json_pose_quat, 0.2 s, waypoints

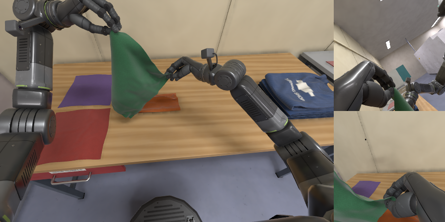R 535 -62 1052, 11 81 -58, 98 0 19, 0, tips 14 46 122, 21 55 126, 4 53 124, -13 50 122, -28 52 109. L 491 90 1237, -25 -80 -54, 12 53 -84, 0, tips 15 -46 121, 22 -57 125, 4 -55 124, -13 -51 122, -28 -53 110. Base. Head -6 49. Camera 87 -8 1388, 63 -7 -77, -10 -99 0
{"right": {"position": [0.535, -0.062, 1.052], "rotation": [0.258, -0.599, -0.658, -0.378], "gripper": 0.000, "thumb": [0.014, 0.046, 0.122], "index": [0.021, 0.055, 0.126], "middle": [0.004, 0.053, 0.124], "ring": [-0.013, 0.050, 0.122], "little": [-0.028, 0.052, 0.109]}, "left": {"position": [0.491, 0.090, 1.237], "rotation": [0.082, -0.113, -0.871, 0.471], "gripper": 0.000, "thumb": [0.015, -0.046, 0.121], "index": [0.022, -0.057, 0.125], "middle": [0.004, -0.055, 0.124], "ring": [-0.013, -0.051, 0.122], "little": [-0.028, -0.053, 0.110]}, "base": [0.000, 0.000, 0.000], "head": [-0.100, 0.849]}

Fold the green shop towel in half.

{"right": {"position": [0.533, -0.077, 1.067], "rotation": [0.211, -0.604, -0.694, -0.329], "thumb": [0.017, 0.060, 0.116], "index": [0.020, 0.043, 0.121], "middle": [0.004, 0.050, 0.123], "little": [-0.028, 0.051, 0.109]}, "left": {"position": [0.497, 0.100, 1.227], "rotation": [0.078, -0.109, -0.874, 0.467], "thumb": [0.017, -0.058, 0.116], "index": [0.020, -0.044, 0.120], "middle": [0.005, -0.052, 0.123], "ring": [-0.013, -0.052, 0.122], "little": [-0.027, -0.054, 0.110]}}
